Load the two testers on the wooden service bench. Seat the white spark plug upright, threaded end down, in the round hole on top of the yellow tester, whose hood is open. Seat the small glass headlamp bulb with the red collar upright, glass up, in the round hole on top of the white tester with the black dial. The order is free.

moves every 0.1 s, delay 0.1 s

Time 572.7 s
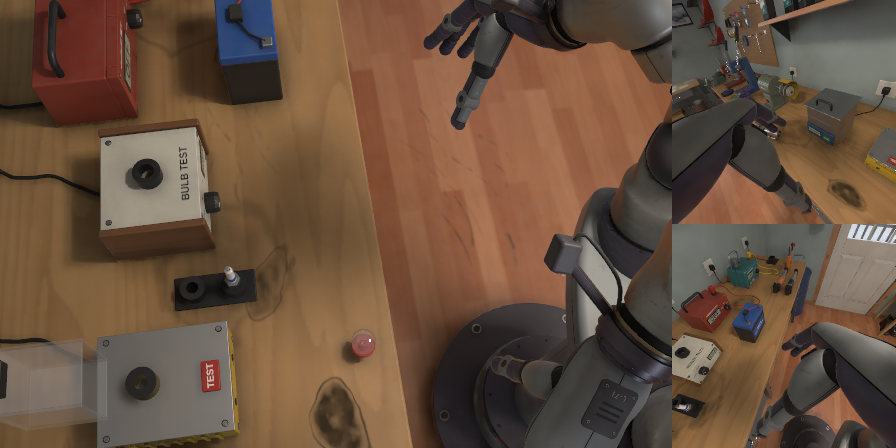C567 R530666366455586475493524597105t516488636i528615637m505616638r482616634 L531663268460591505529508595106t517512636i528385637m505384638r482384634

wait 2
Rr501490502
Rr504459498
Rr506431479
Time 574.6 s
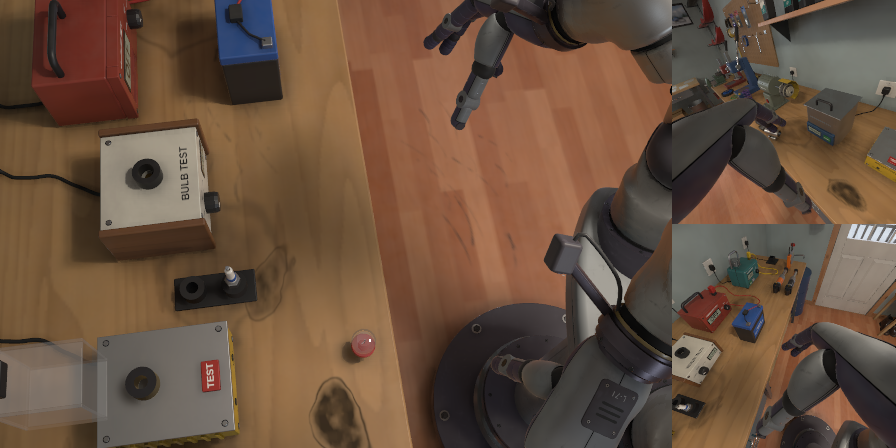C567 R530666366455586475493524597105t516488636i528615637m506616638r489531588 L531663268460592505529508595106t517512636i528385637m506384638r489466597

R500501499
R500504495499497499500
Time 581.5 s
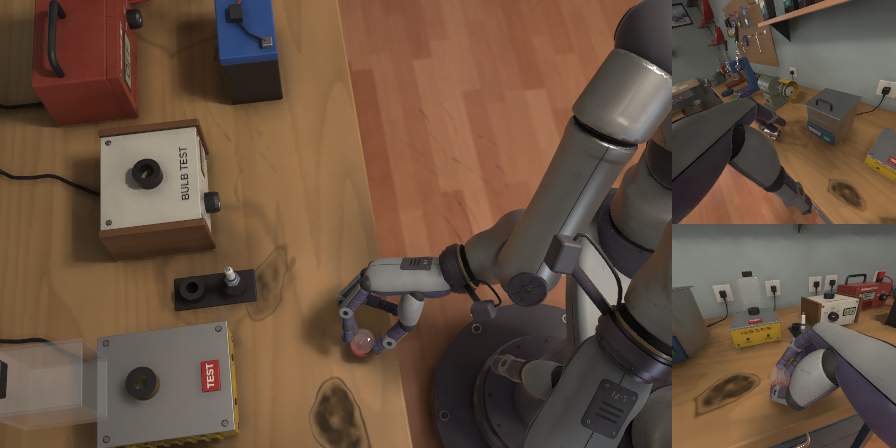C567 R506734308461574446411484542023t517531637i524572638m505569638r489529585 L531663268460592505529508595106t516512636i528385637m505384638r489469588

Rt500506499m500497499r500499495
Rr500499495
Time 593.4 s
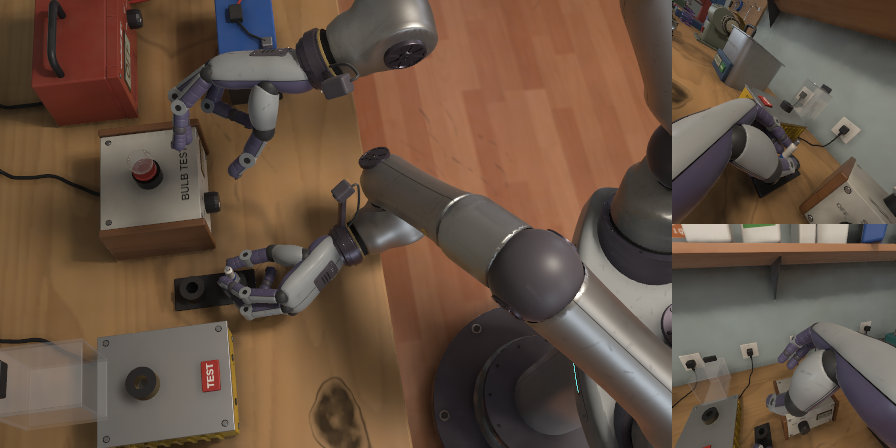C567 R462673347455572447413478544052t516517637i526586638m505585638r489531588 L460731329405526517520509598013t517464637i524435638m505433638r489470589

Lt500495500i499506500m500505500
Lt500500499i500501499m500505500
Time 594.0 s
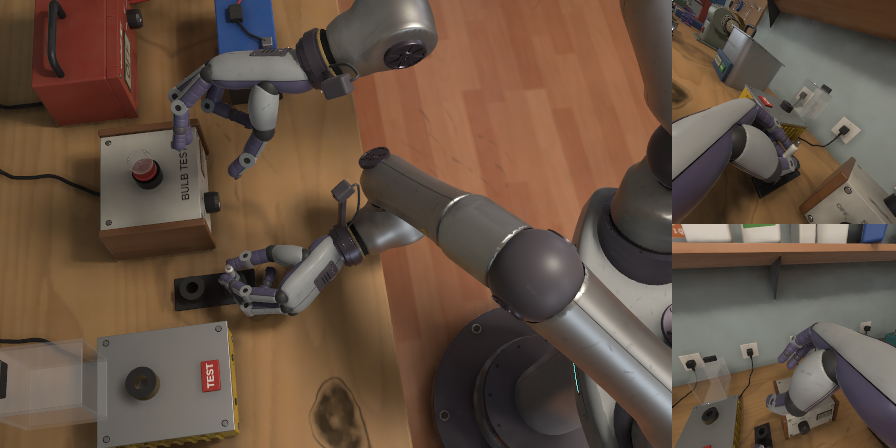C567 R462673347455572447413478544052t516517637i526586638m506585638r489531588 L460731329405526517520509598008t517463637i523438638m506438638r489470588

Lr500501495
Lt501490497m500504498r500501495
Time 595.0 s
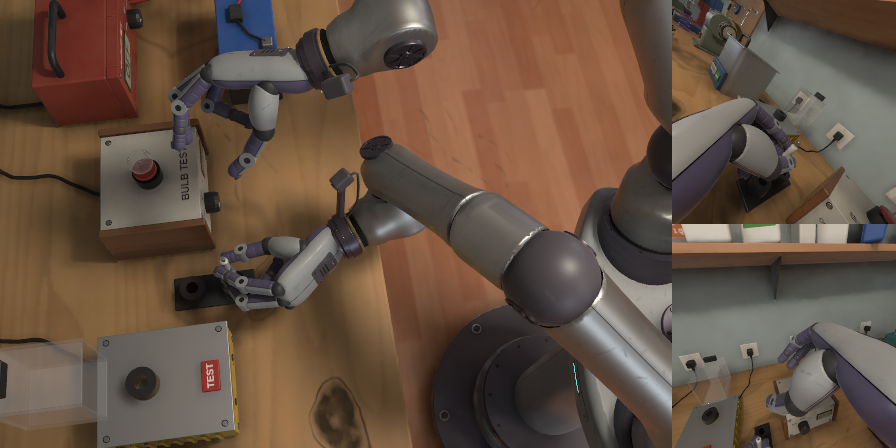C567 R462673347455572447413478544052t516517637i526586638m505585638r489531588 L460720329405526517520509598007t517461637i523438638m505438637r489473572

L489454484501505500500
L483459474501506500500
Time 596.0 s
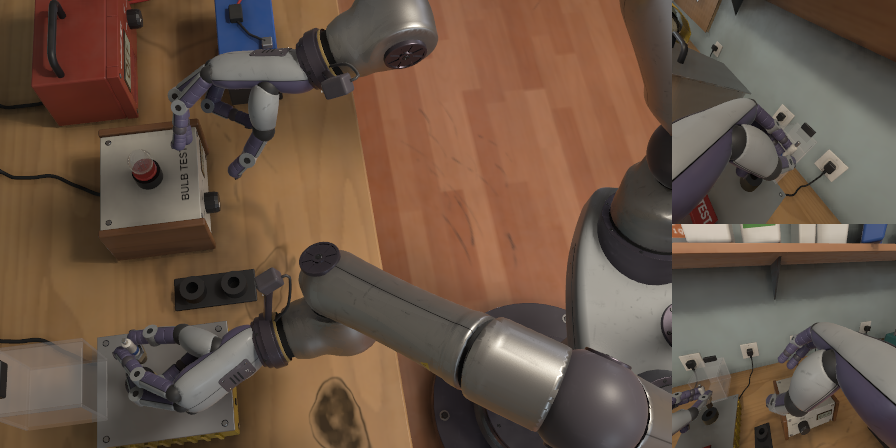C567 R462673347455572447413477544052t516517637i526586638m506585638r489531588 L437699294410526535539509592007t517461637i523438638m505438637r489472571

L495510491
L499504497
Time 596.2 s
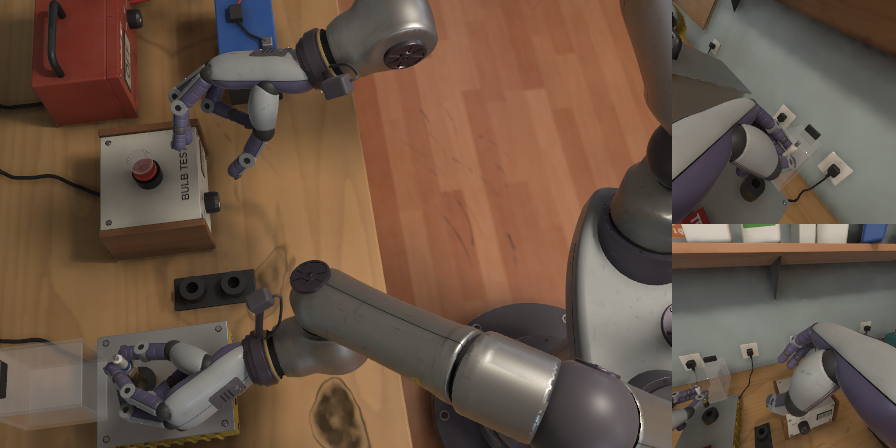C567 R462673347455572447413478544052t516517637i526586638m506585638r489531588 L435702291410526536539509592007t517461637i523438638m505438637r489472571

hold
hold
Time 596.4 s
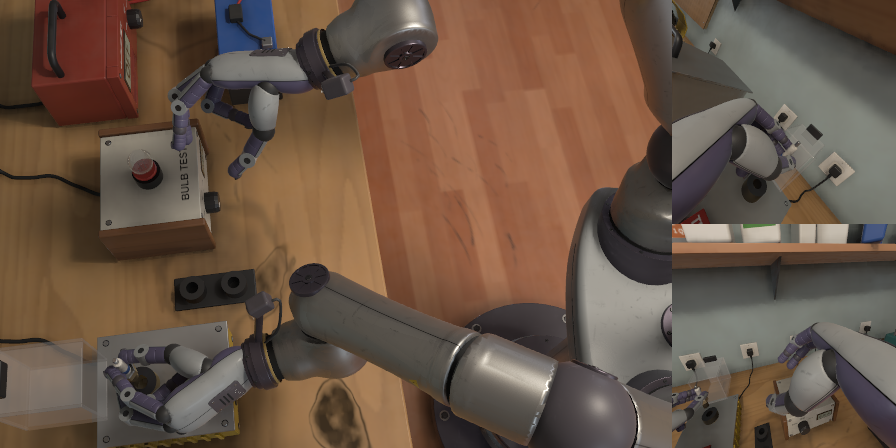C567 R462673347455572447413478544052t516517637i526586638m505585638r489531588 L435702290410526536539509592007t517461637i523438638m506438637r489472571

hold
L500505500501500499500
L501510499
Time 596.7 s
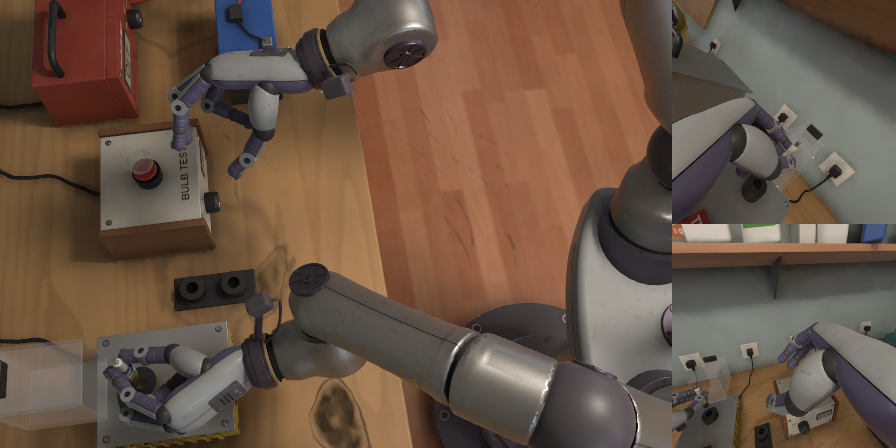C567 R462673347455572447413478544052t516517637i526586638m505585638r489531588 L435702290410526536539509592007t517461637i523438638m505438637r489472571

L502512499
L501511499
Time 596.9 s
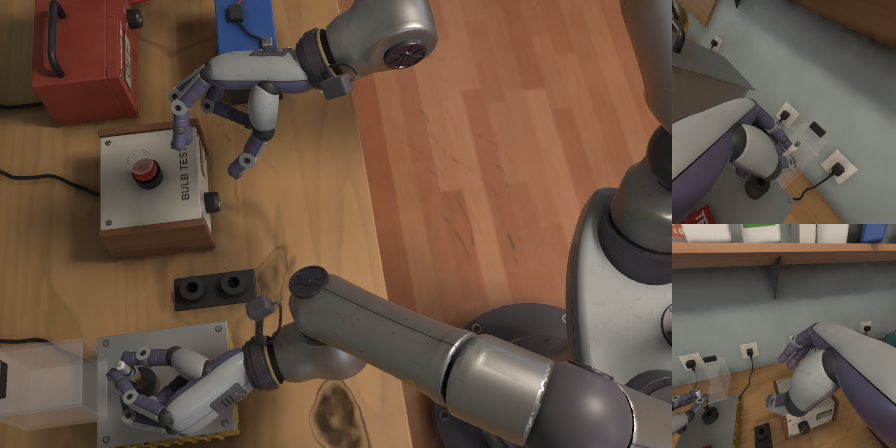C567 R462673347455572447413478544052t516517637i526586638m506585638r489531588 L435705290410526536539508592007t517461637i523438638m506438637r489472571

L500511500501500499500
L500508500
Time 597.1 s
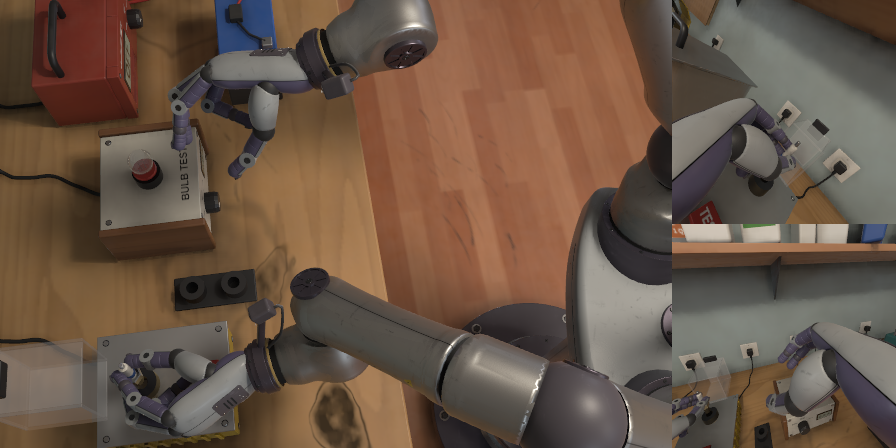C567 R462673347455572447413478544052t516517637i526586638m505585638r489531588 L435708290411526536539508592007t517461637i523438638m505438637r489472571

L501505500
L500505500
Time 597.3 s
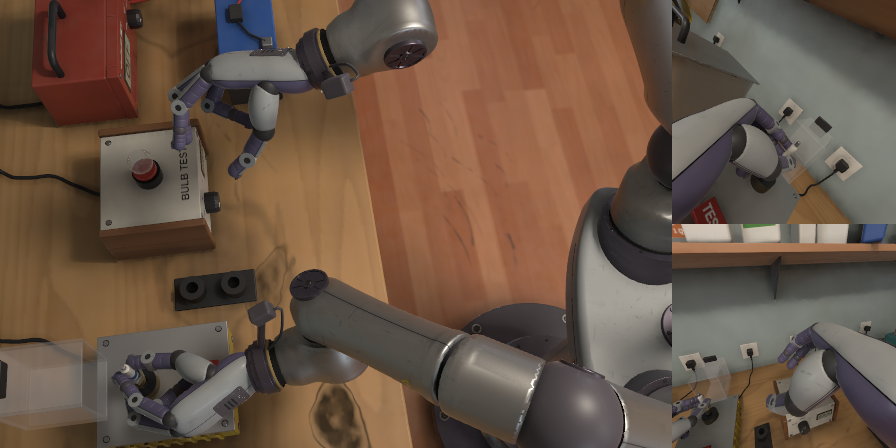C567 R462673347455572447413478544052t516517637i526586638m506585638r489531588 L435709290411527536539507592007t517461637i523438638m505438637r489472571

L500504500
L500503500
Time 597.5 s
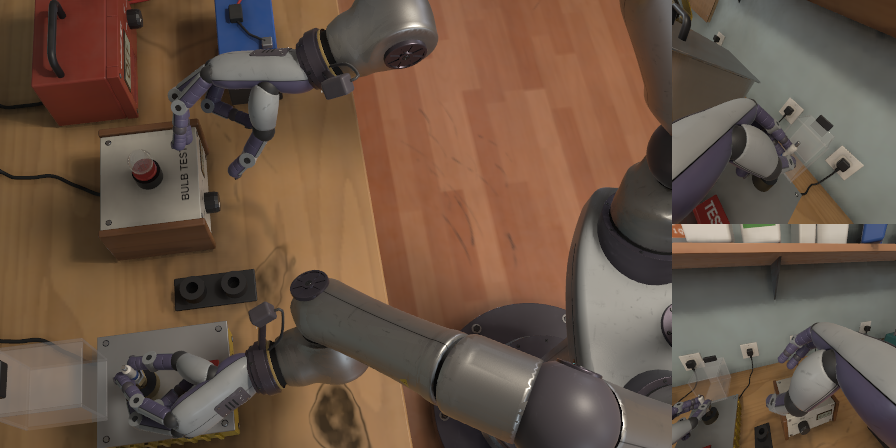C567 R462673347455572447413478544052t516517637i526586638m505585638r489531588 L435710290411527536539507592007t517461637i523438638m506438637r489472571

L500502500
hold
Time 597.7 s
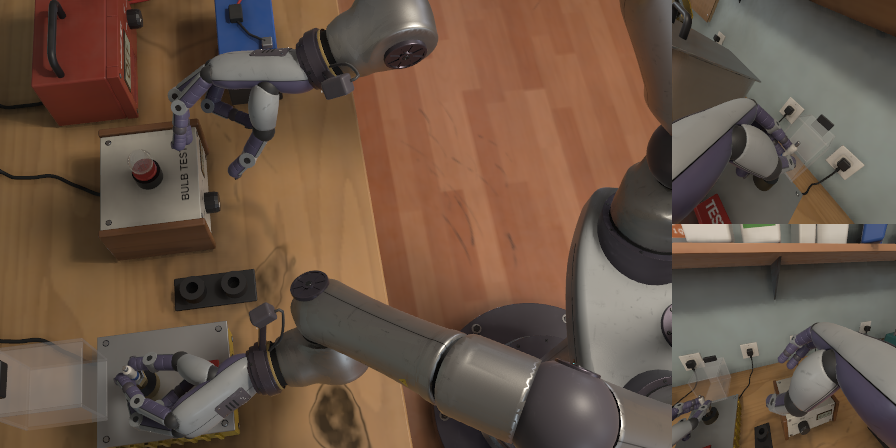C567 R462673347455572447413478544052t516517637i526586638m505585638r489531588 L435711290411527536539507592007t517461637i523438638m505438637r489472571

hold
L500503500
L500506499501500499500
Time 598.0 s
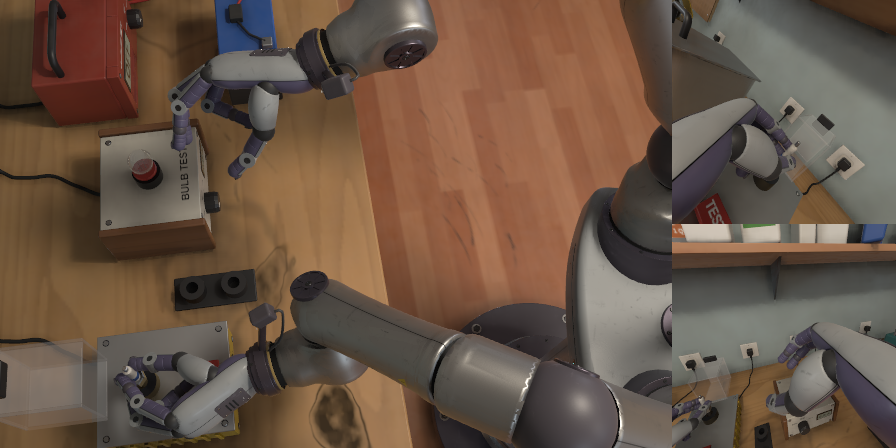C567 R462673347455572447413478544052t516517637i526586638m505585638r489531588 L435711290411527536539507592007t517461637i523438638m505438637r489472571

L499507499502500499500
L499507499502500499500
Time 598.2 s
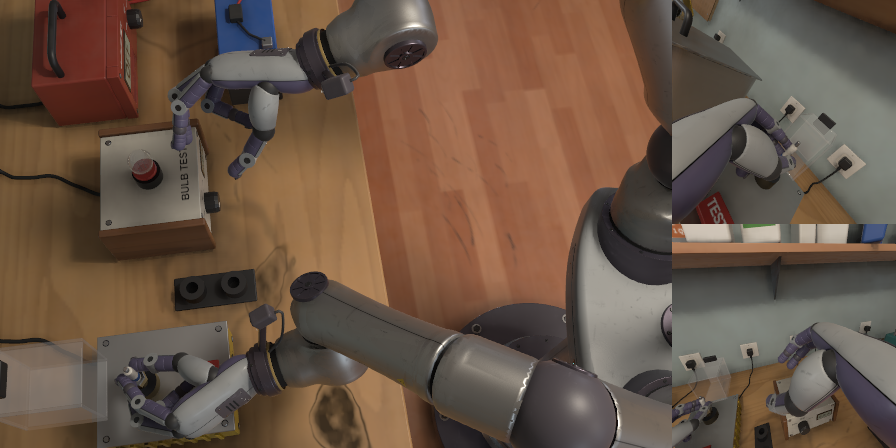C567 R462673347455572447413478544052t516517637i526586638m505585638r489531588 L435712290411527536539506592007t517461637i523438638m506438637r489472571

L500506500
L500503499
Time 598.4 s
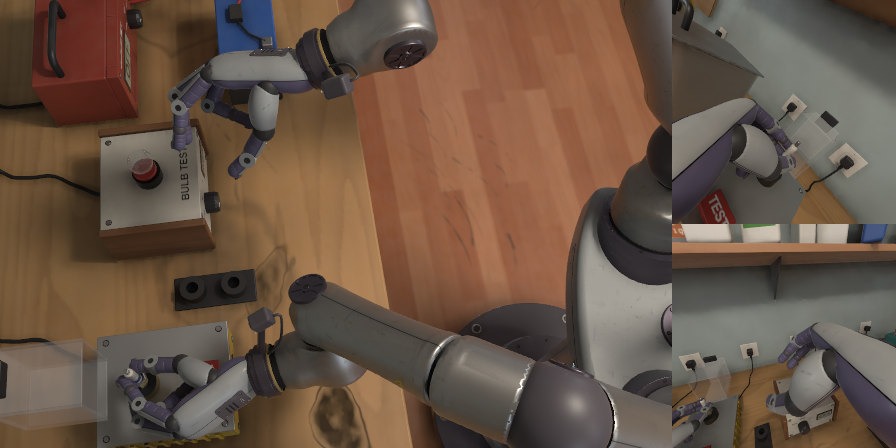C567 R462673347455572447413478544052t516517637i526586638m506585638r489531588 L435714290411527537539504592007t517461637i523438638m505438637r489472571

hold
L500501500
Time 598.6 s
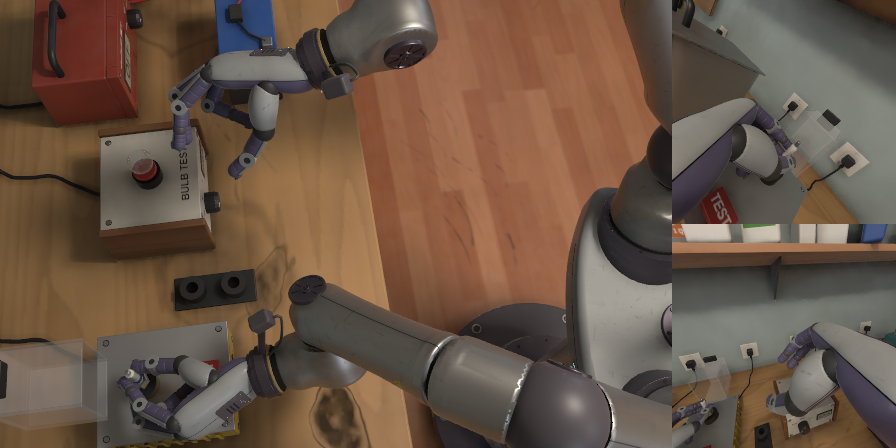C567 R462673347455572447413478544052t516517637i526586638m505585638r489531588 L435715290411527537539504592007t517461637i523438638m506438637r489472571

hold
hold
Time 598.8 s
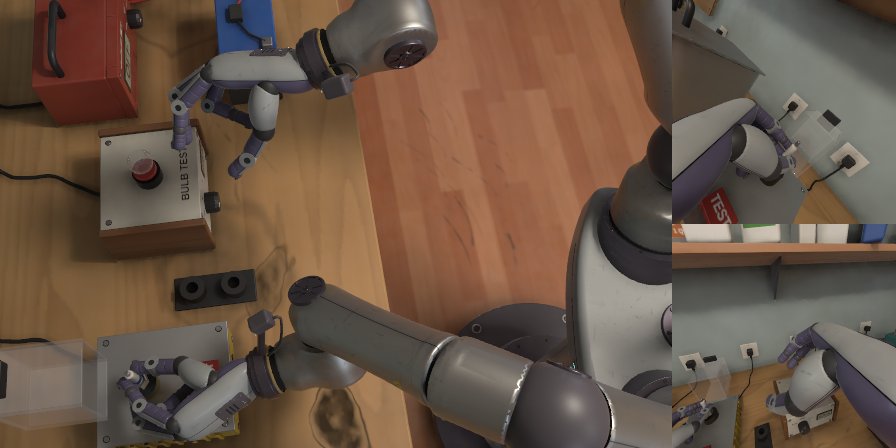C567 R462673347455572447413478544052t516517637i526586638m505585638r489531588 L435715290411527537539504592007t517461637i523438638m505438637r489472571

Lt501492498i500505498m500502499r500500499
Lt500497500i500502500m500501500
Lt500501500i500499500m500499500r500500501
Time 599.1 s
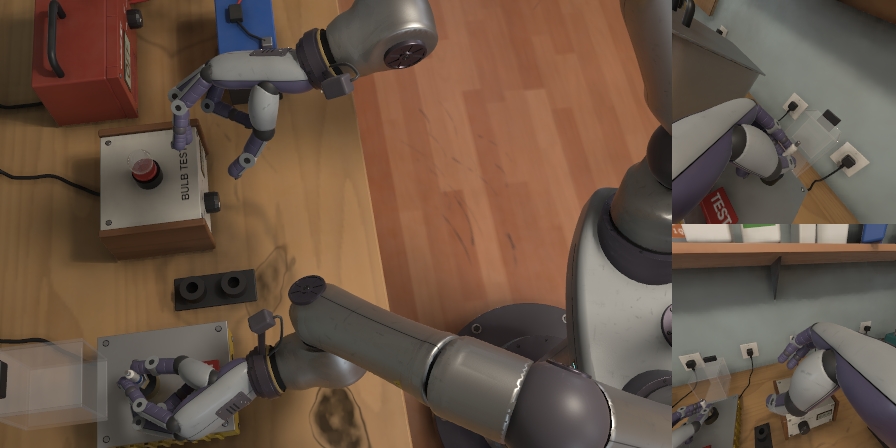C567 R462673347455572447413478544052t516517637i526586638m505585638r489531588 L435715290411527537539504592007t517461637i523438638m505438637r489472571

Lt500501500i500499500m500499500r500500501
Lt500502500i500498500m500498500
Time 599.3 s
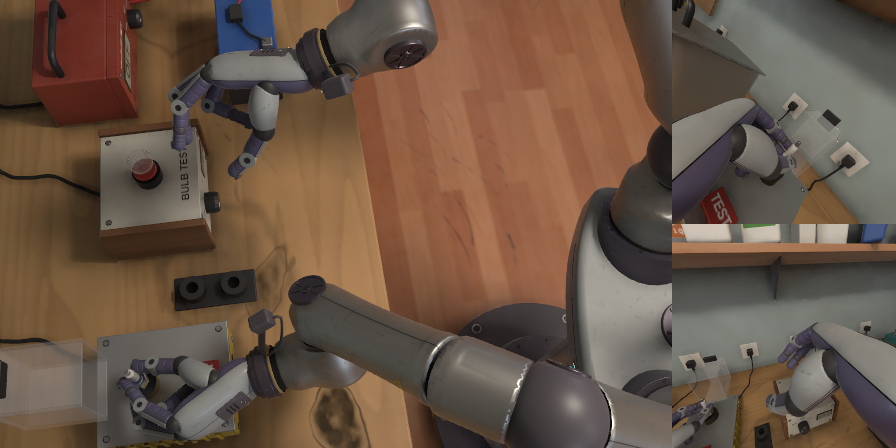C567 R462673347455572447413478544052t516517637i526586638m505585638r489531588 L435715290411527537539504592009t517463638i523437639m506437638r489472571

Lt500502500i500498500m500497500
Lt500505500i501493500m500493500r500500503
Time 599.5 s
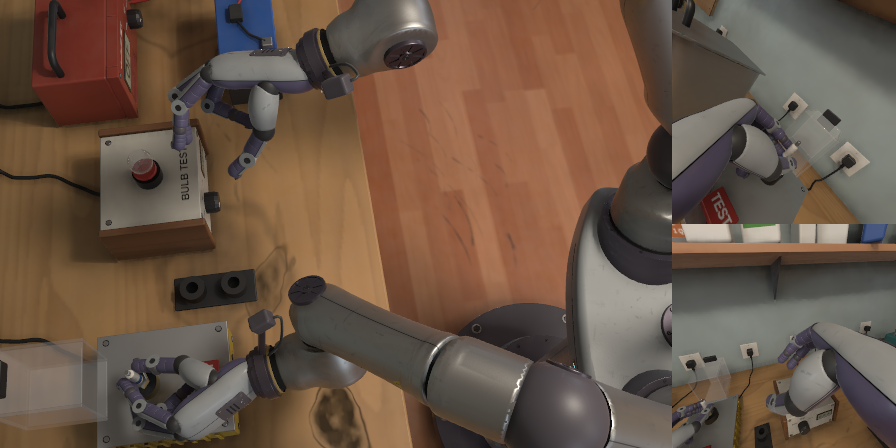C567 R462673347455572447413478544052t516517637i526586638m506585638r489531588 L435715290411527537539504592011t517464637i524436639m505436637r489472572

Lt500510499i501488499m500486500r500499509
Lt500508499r500498510
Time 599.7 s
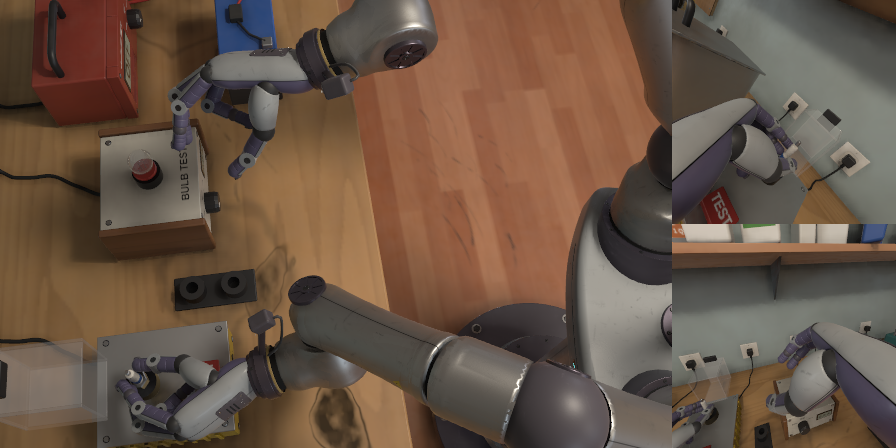C567 R462673347455572447413478544052t516517637i526586638m506585638r489531588 L435715290411527537539504592017t517466637i524432639m505432637r489473573

Lm500494500r500498510
Lt500501500r500498508
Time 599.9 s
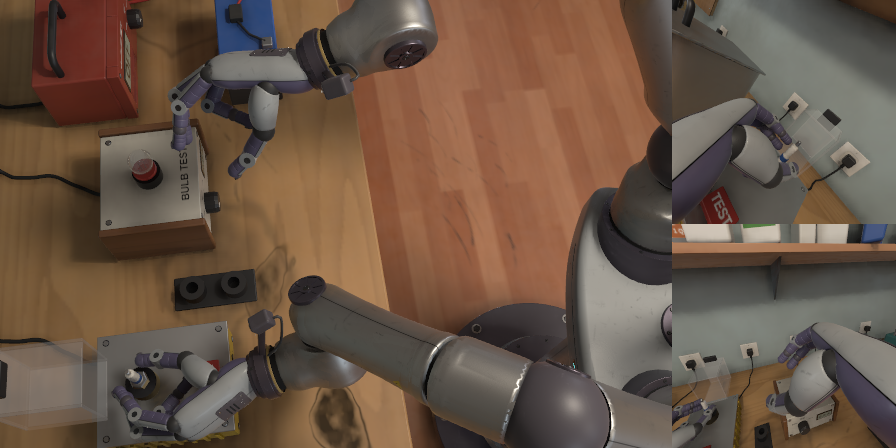C567 R462673347455572447413478544052t516517637i526586638m505585638r489531588 L435715290411527537539504592032t517472637i525425638m506423637r489471581

Lm500502500r500499506
hold
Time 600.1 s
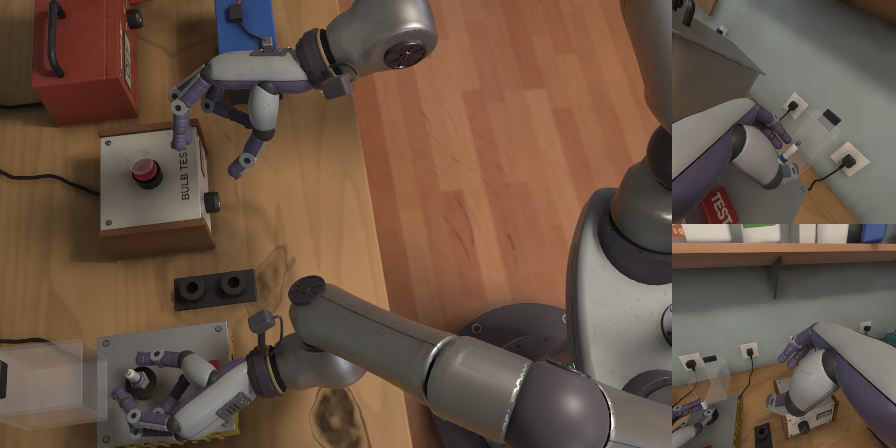C567 R462673347455572447413478544052t516517637i526586638m505585638r489531588 L435715290411527537539504592032t517473637i525424638m506424637r489470585

Li500501500r500499502
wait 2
L501499499
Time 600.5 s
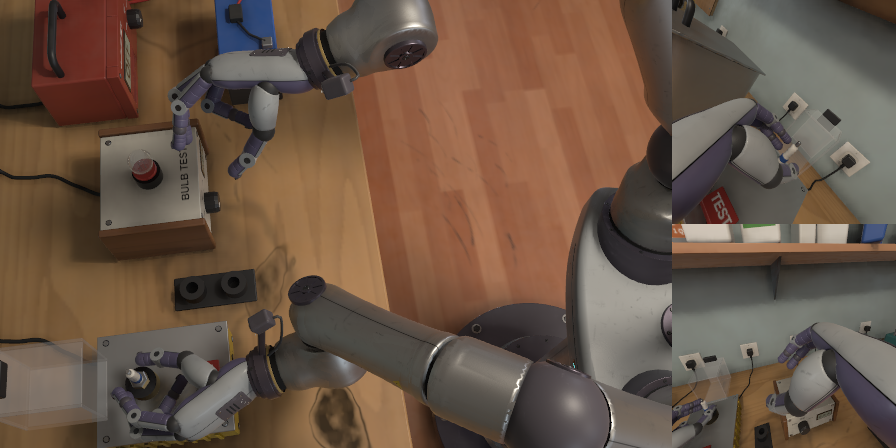C567 R462673347455572447413478544052t516517637i526586638m506585638r489531588 L435715290411527537539504592031t517473637i525425638m505425637r489469588

L508497496
L516494493
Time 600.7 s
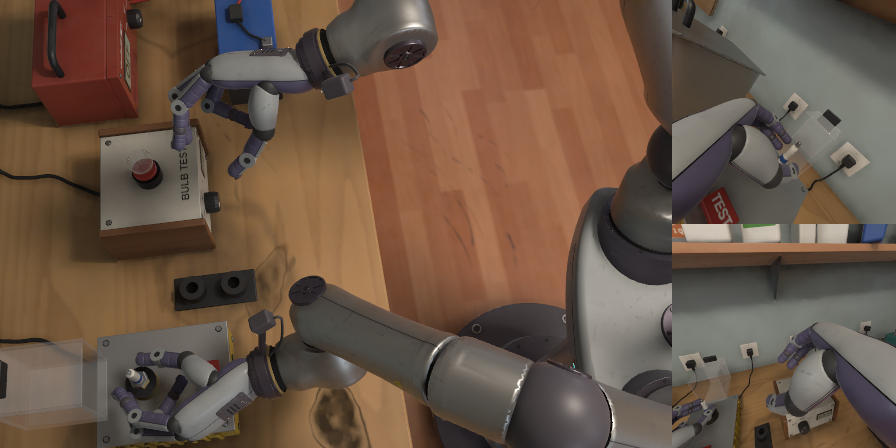C567 R462673347455572447413478544052t516517637i526586638m506585638r489531588 L435715289411527537539504592031t517473637i525425638m506425637r489469588

L523489491
L527486489
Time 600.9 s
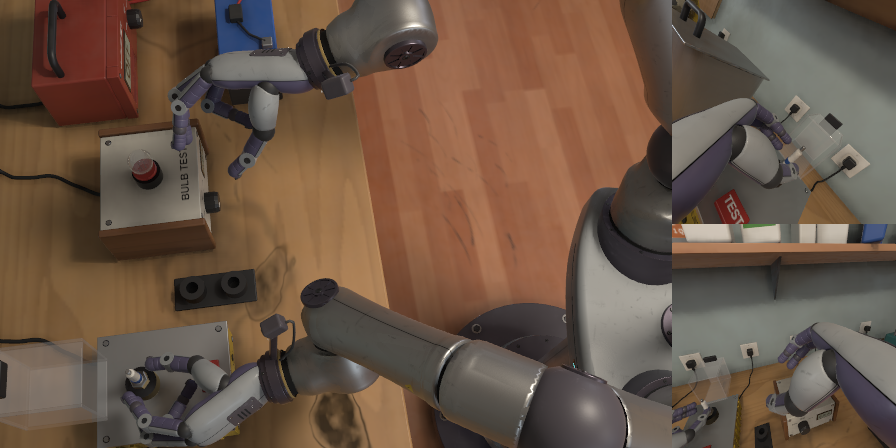C567 R462673347455572447413478544052t516517637i526586638m506585638r489531588 L440713288411527537539504592031t517473637i525425638m505425637r489469588

L531482487
L532480487
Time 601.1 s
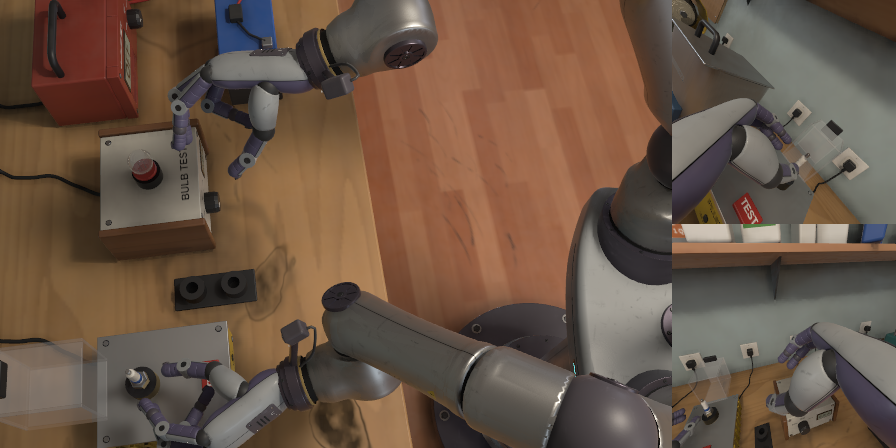C567 R462673347455572447413478544052t516517637i526586638m505585638r489531588 L446710285411527537539504592031t517472637i525425638m506425637r489469588

L529480489
L525482490
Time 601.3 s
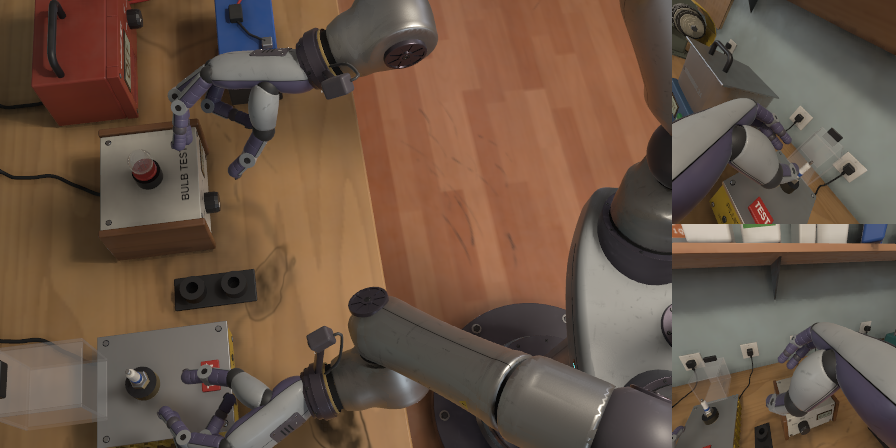C567 R462673347455572447413478544052t516517637i526586638m505585638r489531588 L453705282411527537539504592031t517472637i525425638m506425637r489469588

L519486492
L514490494
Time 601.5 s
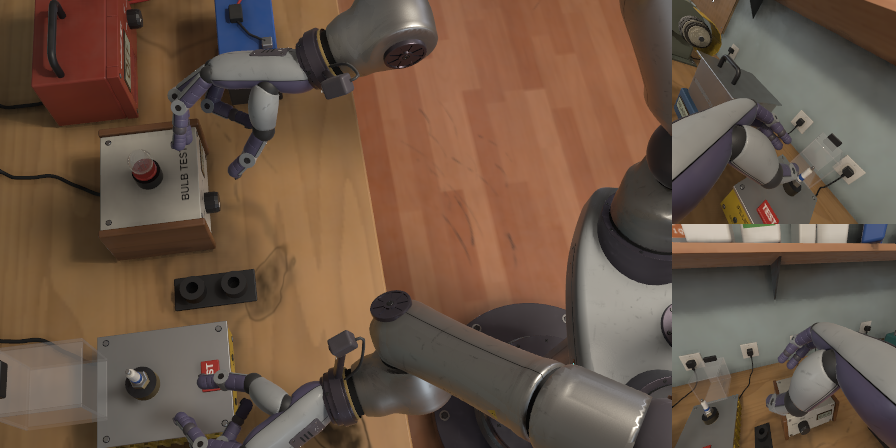C567 R462673347455572447413478544052t516517637i526586638m506585638r489531588 L459701280411527537539504592031t517472637i525425638m505425637r489469588

L507495497
hold
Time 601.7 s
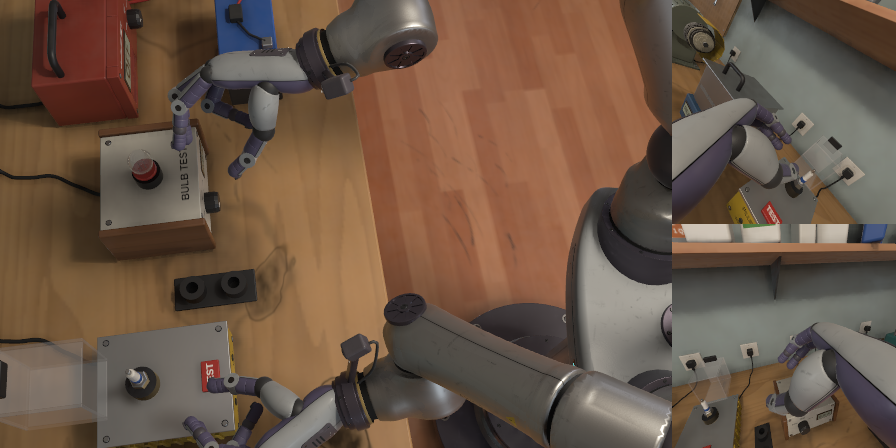C567 R462673347455572447413478544052t516517637i526586638m505585638r489531588 L461699279411527537539504592031t517472637i525425638m505425637r489469588

hold
hold
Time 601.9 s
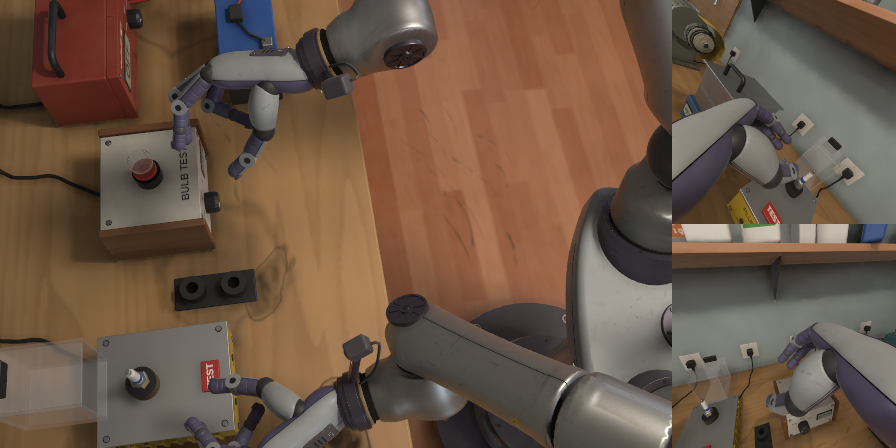C567 R462673347455572447413478544052t516517637i526586638m505585638r489531588 L461699279411527537539504592031t517472637i525425638m506425637r489469588

hold
hold
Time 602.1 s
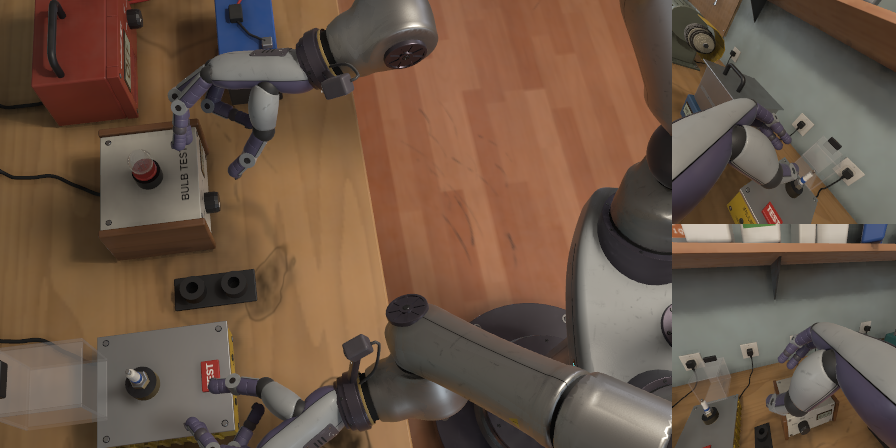C567 R462673347455572447413478544052t516517637i526586638m505585638r489531588 L461699279411527537539504592031t517472637i525425638m506425637r489469588

hold
hold
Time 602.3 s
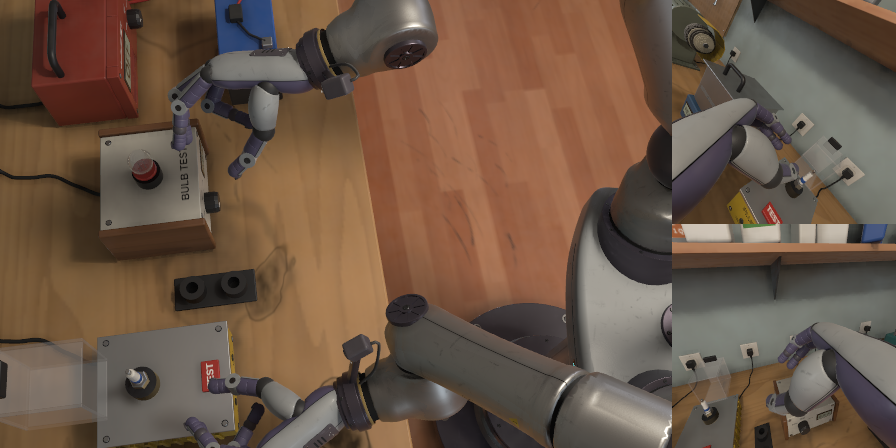C567 R462673347455572447413478544052t516517637i526586638m505585638r489531588 L461699279411527537539504592031t517472637i525425638m506425637r489469588

hold
hold
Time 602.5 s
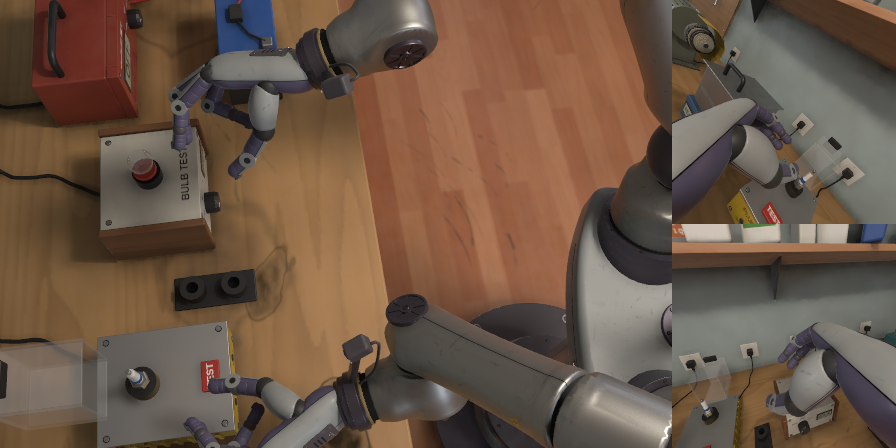C567 R462673347455572447413478544052t516517637i526586638m506585638r489531588 L461699279411527537539504592031t517472637i525425638m506425637r489469588

done
